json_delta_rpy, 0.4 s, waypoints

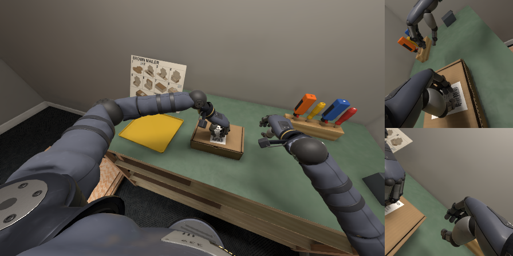R 568 -144 1054, 45 12 -88, 86 22 47, 22, tips 15 28 124, 21 65 125, 4 65 125, -12 65 121, -28 68 110. L 525 37 988, 0 0 -100, -31 95 0, 15, tips 15 -33 123, 21 -62 124, 4 -65 125, -13 -67 122, -28 -69 109. Base. Head 19 49. Camera 124 27 1474, 62 22 -75, 33 -94 0

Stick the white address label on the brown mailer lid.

{"right": {"position": {"x": 0.0, "y": -0.3, "z": -1.1}, "rotation": {"roll": 0.0, "pitch": 0.0, "yaw": -0.1}, "thumb": {"thumb_x": -0.3, "thumb_y": -0.4, "thumb_z": 0.0}, "ring": {"ring_x": 0.0, "ring_y": 0.1, "ring_z": 0.0}}, "left": {"position": {"x": -3.4, "y": 54.9, "z": 53.5}, "rotation": {"roll": -2.8, "pitch": -1.0, "yaw": 5.6}, "grip": 0.26, "thumb": {"thumb_x": 0.0, "thumb_y": 6.7, "thumb_z": 1.5}, "index": {"index_x": 0.0, "index_y": -4.6, "index_z": 1.1}, "middle": {"middle_x": 0.0, "middle_y": -1.8, "middle_z": 0.5}, "ring": {"ring_x": -0.1, "ring_y": 0.1, "ring_z": 0.0}, "little": {"little_x": -0.2, "little_y": 0.6, "little_z": 0.0}}, "base": {"forward": -0.1, "left": 0.0, "turn_left": 0.0}, "head": {"pan": -0.1, "tilt": 0.0}}
